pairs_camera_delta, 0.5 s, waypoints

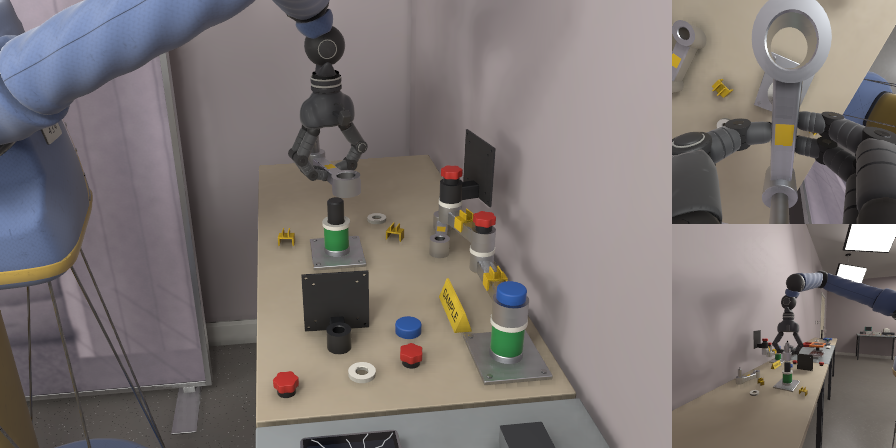R -13 -100 1431, 3 90 44, -92 20 -35, 20, tips 0 -22 158, 15 21 160, -15 21 160. Base. Camera 712, -3 -90 -44

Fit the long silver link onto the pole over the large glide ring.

position x=+4 y=-14 z=+63 rotation rx=+0.9 ry=+15.8 rz=+8.0 grip=-15 thumb thumb_x=+0 thumb_y=+11 thumb_z=-6 index index_x=+0 index_y=-10 index_z=-5 middle middle_x=+0 middle_y=-11 middle_z=-5 | base forward=+0 left=+0 turn_left=+0.0
